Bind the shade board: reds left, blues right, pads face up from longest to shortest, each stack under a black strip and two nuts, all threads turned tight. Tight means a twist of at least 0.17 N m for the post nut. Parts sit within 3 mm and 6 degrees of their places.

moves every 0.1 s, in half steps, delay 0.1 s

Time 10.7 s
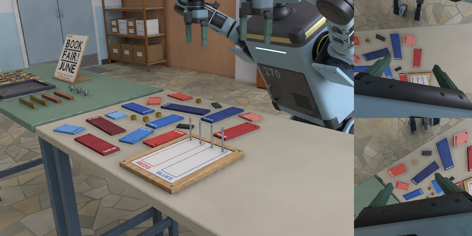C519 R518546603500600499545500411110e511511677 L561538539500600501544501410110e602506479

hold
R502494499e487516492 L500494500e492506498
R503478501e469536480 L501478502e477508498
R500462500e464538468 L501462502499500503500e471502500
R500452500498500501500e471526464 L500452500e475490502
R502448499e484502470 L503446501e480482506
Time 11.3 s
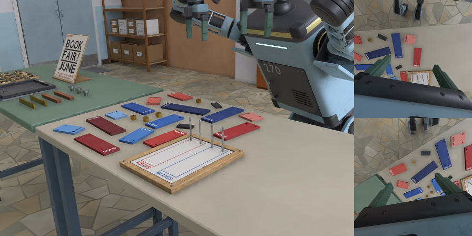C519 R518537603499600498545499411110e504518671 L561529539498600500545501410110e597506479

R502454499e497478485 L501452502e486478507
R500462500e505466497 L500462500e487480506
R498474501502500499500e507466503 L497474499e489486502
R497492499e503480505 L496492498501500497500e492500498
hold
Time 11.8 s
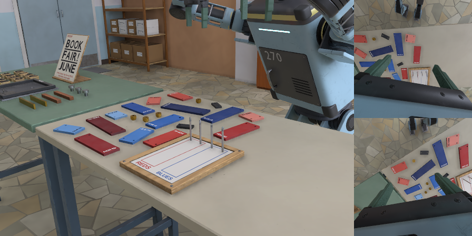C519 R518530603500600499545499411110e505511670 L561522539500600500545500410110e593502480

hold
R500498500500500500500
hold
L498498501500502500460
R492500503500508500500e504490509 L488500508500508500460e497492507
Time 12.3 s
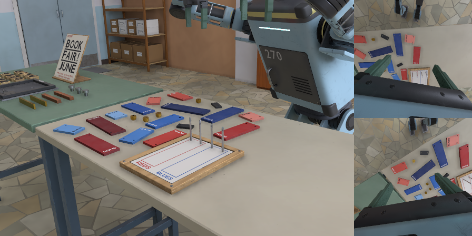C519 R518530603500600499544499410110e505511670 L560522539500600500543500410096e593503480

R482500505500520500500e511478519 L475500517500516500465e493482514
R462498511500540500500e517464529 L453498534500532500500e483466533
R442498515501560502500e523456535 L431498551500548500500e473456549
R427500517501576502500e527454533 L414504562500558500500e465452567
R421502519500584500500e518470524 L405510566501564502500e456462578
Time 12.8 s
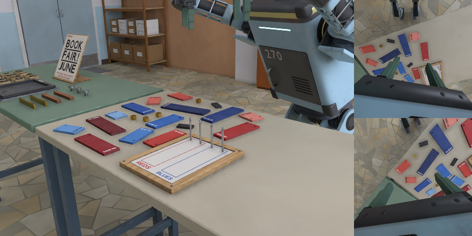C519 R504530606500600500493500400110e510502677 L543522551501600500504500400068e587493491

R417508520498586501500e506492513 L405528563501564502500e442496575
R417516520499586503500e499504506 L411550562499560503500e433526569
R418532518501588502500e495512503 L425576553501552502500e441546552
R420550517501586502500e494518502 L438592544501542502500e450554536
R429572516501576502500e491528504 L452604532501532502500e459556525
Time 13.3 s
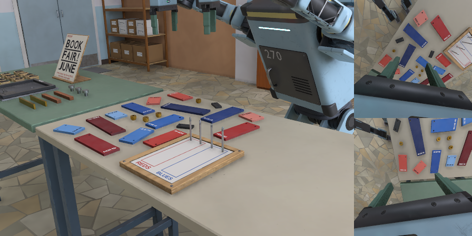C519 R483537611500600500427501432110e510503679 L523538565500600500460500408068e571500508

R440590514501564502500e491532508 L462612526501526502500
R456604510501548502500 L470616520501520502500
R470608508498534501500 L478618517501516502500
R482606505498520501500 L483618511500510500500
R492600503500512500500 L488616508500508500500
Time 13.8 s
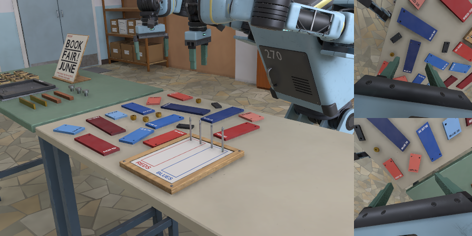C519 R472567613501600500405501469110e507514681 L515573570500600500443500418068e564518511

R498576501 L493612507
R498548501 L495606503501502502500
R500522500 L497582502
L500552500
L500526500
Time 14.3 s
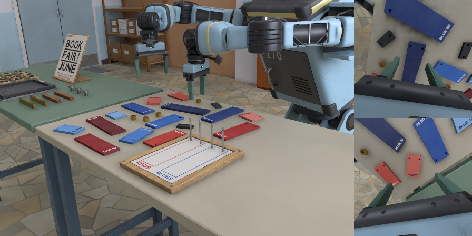C519 R471577613501600500404501471110e506520682 L514595571500600500442500419068e562532511

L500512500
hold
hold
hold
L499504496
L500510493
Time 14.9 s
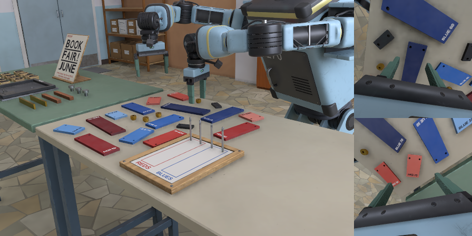C519 R471576614501600500404501471110e506520682 L514597570500600500442500419068e562533511

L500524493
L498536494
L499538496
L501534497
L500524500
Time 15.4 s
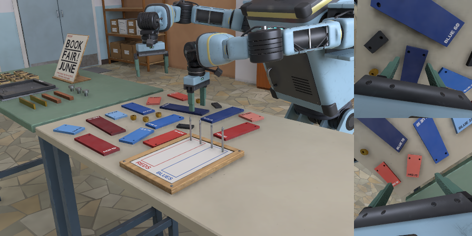C519 R471576614501600500404501471110e506520682 L514605569500600500442500419068e563538511

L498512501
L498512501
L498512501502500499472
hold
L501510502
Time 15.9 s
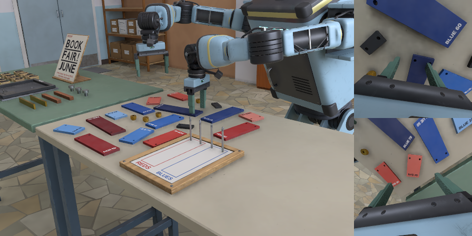C519 R471576614501600500404501471110e506520682 L514606569499600499442498419046e562538511

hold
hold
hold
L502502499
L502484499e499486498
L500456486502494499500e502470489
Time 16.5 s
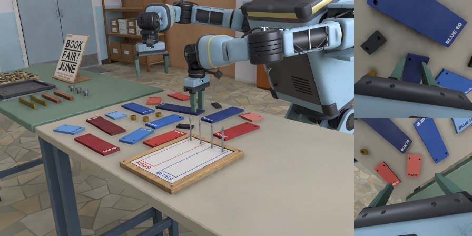C519 R471577613501600500404501470110e506520682 L514604569500600500442499419040e563537511

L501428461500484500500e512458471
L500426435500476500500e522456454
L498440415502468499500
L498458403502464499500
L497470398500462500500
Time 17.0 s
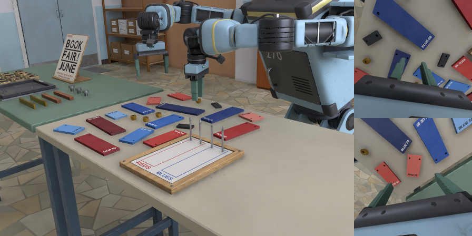C519 R471576613501600500404501471110e506520682 L514588550499600500464500407040e570528498

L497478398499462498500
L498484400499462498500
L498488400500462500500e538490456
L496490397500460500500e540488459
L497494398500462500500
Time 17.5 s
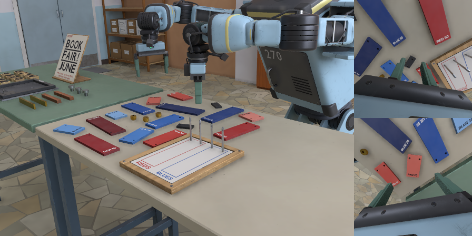C519 R471576614501600500404501471110e506520682 L514583522500600500500500400040e580526484

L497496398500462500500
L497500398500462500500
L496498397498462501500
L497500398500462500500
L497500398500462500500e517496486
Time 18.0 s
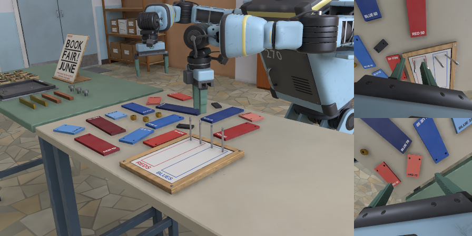C519 R471576614501600500404501471110e506519682 L513583491500600501540501408040e588527477

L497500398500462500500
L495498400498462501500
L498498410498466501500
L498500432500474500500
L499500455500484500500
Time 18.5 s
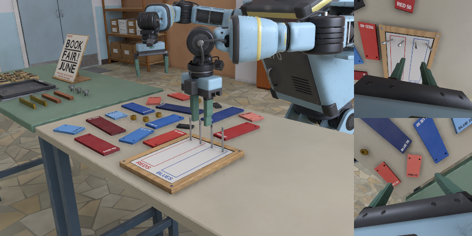C519 R471576613501600500404501470110e506520682 L513583469500600500564500423040e590527476

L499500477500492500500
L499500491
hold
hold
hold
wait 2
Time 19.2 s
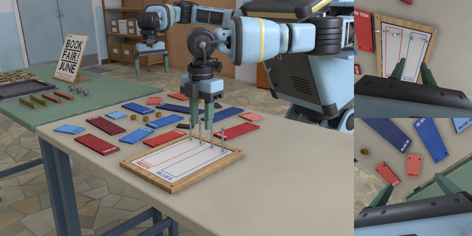C519 R471576614501600500404501471110e506520682 L513583466500600500567500425040e589528476

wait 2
L500500514499506498528
L499500534499512498500
L497500564498522501500e502492499
L497500586500532500500e499490503
R500500500 L498500598500536500500
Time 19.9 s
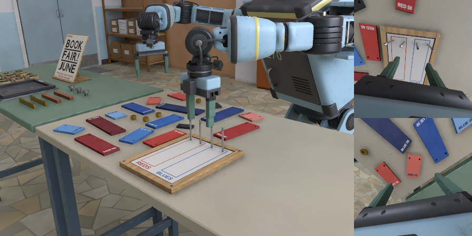C519 R471576613501600500404501471110e506520682 L512583479500600499554499416068e589526476

L497502600500538500500
L498502602500538500500
L497500600502538499500
L497500600502538499500e475492524
L499502599500536500500
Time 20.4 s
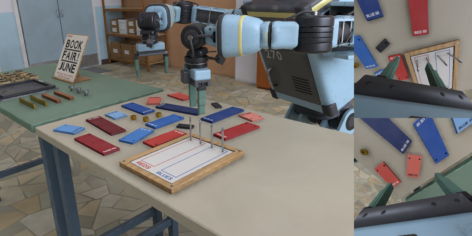C519 R471576613501600500404501471110e506520682 L511583506500600500520500402068e584526481

L499502599500536500500
L497506600499538498500
L497506600500538500500
L496506599502538499500e464502543
L497508600502538499500e463500549
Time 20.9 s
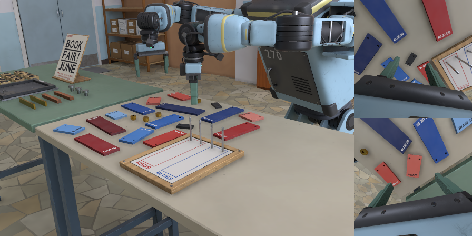C519 R471577613501600500404501470110e506520682 L510584537500600500480500402068e574527492

L497512600500538500500e462502554
L497514600500538500500e464508558
L498520598500536500500e465512562
L497528593500534500500e467516563
L498540583500532500500e472522559
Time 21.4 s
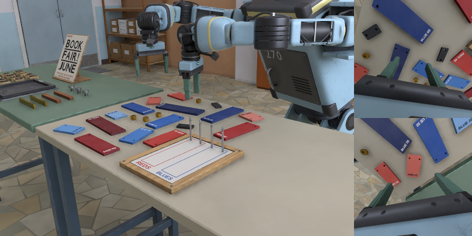C519 R471576613501600500404501471110e506520682 L509589561500600499451499413068e564529508

L497540557501522502500
L497532528501510502500
L500522507
L501510502
L500504500500500500500
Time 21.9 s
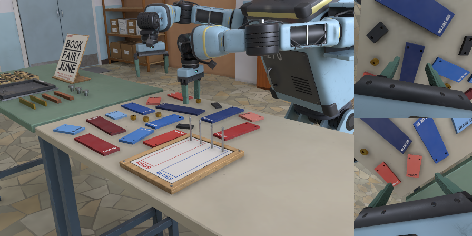C519 R471576613501600500404501471110e506520682 L509597570500600499442499419068e561533514

hold
hold
L502504499
L502512499502500499500
L502524499
L500534500
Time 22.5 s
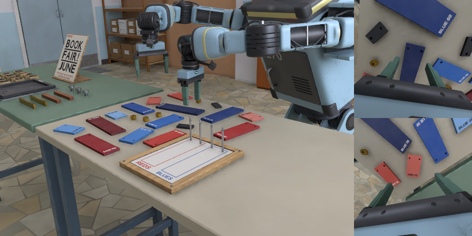C519 R471576613501600500404501471110e506520682 L509599569500600500442500419068e561535514

L500536500
L501534502
L500522500
L500512500
hold
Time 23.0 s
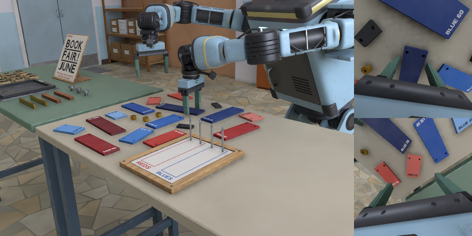C519 R471576613501600500404501471110e506520682 L509607569501600500442500419068e561539515

hold
L500500500500500500472
hold
hold
hold
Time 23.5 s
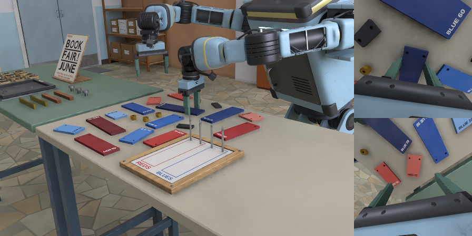C519 R471576613501600500404501471110e506520682 L509607569501600500442500419056e561540515

hold
hold
L500482500
L499460496500498500500e502472492
L501438473500490500500e506458477
L502426446500480500500
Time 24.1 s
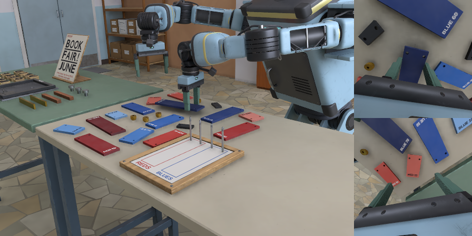C519 R471576614501600500404501471110e506520682 L509597565500600500446500416055e562534512

L503432421500472500500
L504450406500466500500
L503466400500462500500
L503474400500462500500e538482441
L503482400500462500500e540486444
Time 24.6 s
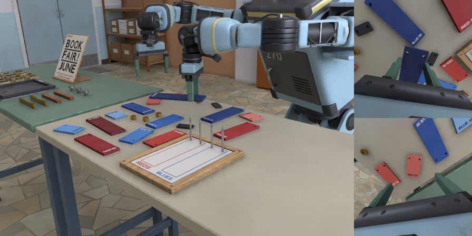C519 R471576613501600500404501471110e506520682 L510586542500600500474500403055e571527495

L502486398500462500500e539490450
L502490398500462500500e538492456
L502492398500462500500
L503494400500462500500
L502496398500462500500
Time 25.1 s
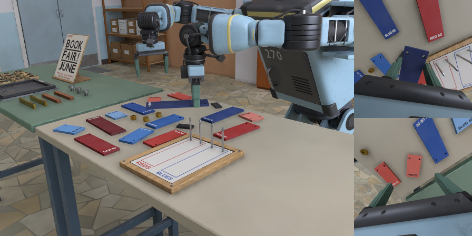C519 R471576613501600500404501471110e506520682 L512583511500600501514500401055e582526483

L500496399498462501500
L502498398498462501500e529496476
L503500400500462500500
L503500400500462500500
L502500398500462500500
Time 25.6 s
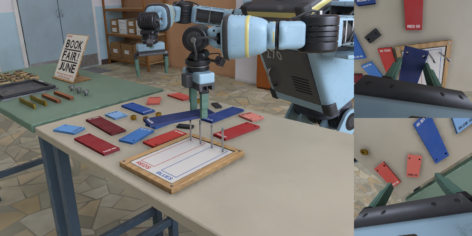C519 R471576613501600500404501471110e506519682 L513583486500600500546500411055e588527477

L501498401498464501500
L502500420498470501500
L502500441498478501500
L499500467500486500500
L500500486
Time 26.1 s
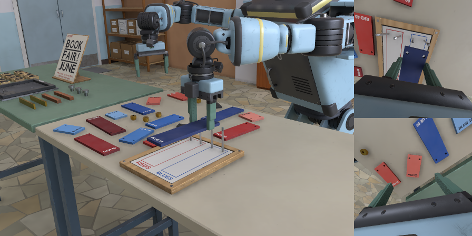C519 R471576613501600500404501471110e506519682 L513583466500600501567500426055e589528476

hold
hold
L500498500498500501500
hold
hold
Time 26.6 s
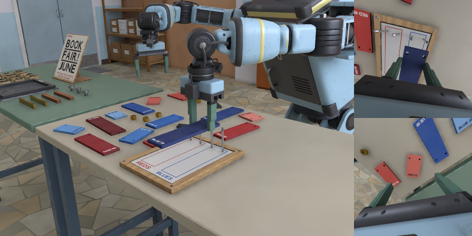C519 R471576613501600500404501471110e506519682 L513583466500600500567500426055e589528476

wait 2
L508502504e506492494
L515502512500498500500
L522500514
L522500514500498500500
L518502512
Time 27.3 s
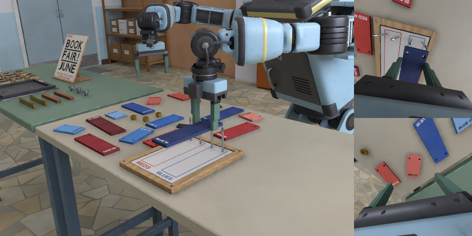C519 R471576613501600500404501470110e506520682 L517584468500600500568500427055e594527473

L514504510
L509504506
L504504502500498500500
L501504502
L500506500
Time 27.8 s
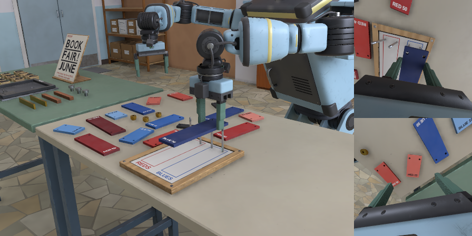C519 R471576613501600500404501471110e506520682 L519585470500600500569500427055e596528472

L500508500
L500512500
L500522500
L500536500
L500548500
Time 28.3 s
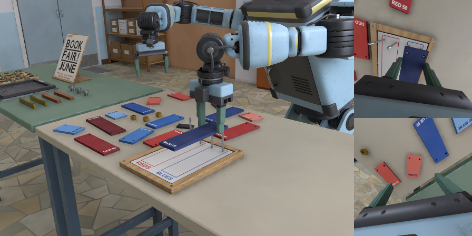C519 R471576613501600500404501471110e506520682 L520589470500600500569500427055e596530471

L500552500
L500552500
L500546500e497516502
L498532501e497508502
L500518500
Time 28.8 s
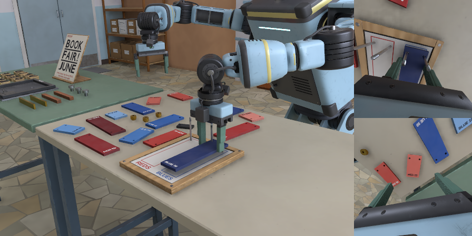C519 R471576613501600500404501471110e506520682 L519603470500600500569500427055e595536472

L500508500
hold
L500500500
hold
L500500500500500500511
hold
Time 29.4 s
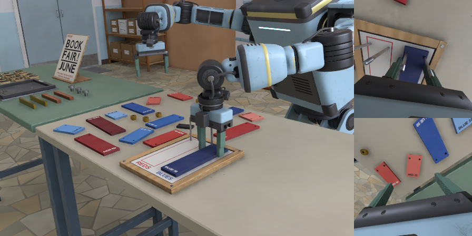C519 R471576613501600500404501471110e506520682 L520604470500600500569500427065e595536472

hold
hold
L500498500
L500482500
L500462500
L500432500
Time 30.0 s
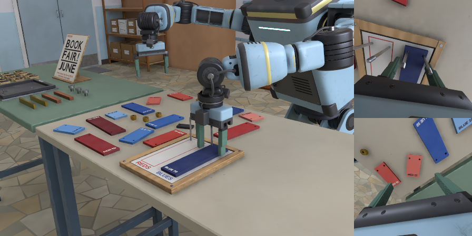C519 R471576613501600500404501471110e506520682 L520598470500600500569500427066e595535472

L502414503
L508424519e509462496
L513448542e509468496
L522474572e513482494
L529492594502502499500e513490494
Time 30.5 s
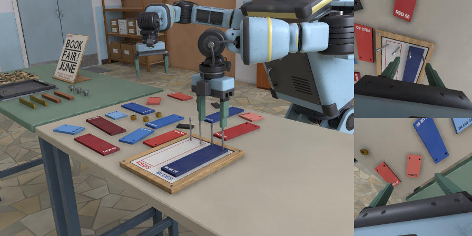C519 R471576613501600500404501471110e506520682 L523583482500600500569500427066e598526470

L533500603
L532500606500502500503
L532500606
L531500604
L531502604501500497500
